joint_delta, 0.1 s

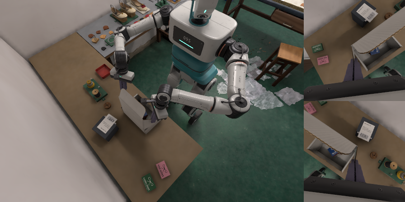R joints 75 31 -64 94 -112 97 29, 553 -129 180, 26 9 -96, 45 -89 4, 2. L joints 90 35 -85 94 -100 83 33, 552 133 179, 26 -8 -96, -45 -89 -5, 2. Torso joints 373. Base. Camera 738 379 990, -29 -37 -88, -72 69 -5

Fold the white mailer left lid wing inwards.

R497482497513475516619498 L502483496510483511623498 T499 B500500500
